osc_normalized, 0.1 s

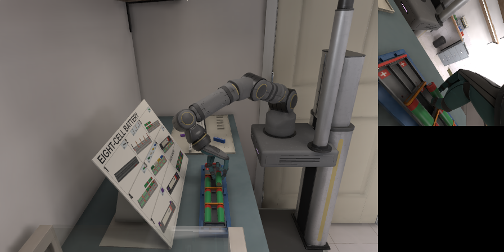R 357 408 912, 1 25 -97, -100 2 0, 6, tips 13 26 104, 13 52 105, 6 37 54. Base. Camera 373 1068 1389, 10 -91 -41, -100 -8 -6

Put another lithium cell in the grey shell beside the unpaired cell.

[-0.002, -0.001, -0.005, 0.028, 0.008, 0.028, 1.00, 0.000, 0.000, 0.000, 0.000, 0.000, 0.000, 0.000, 0.000, 0.000, 0.000, 0.000, 0.000]
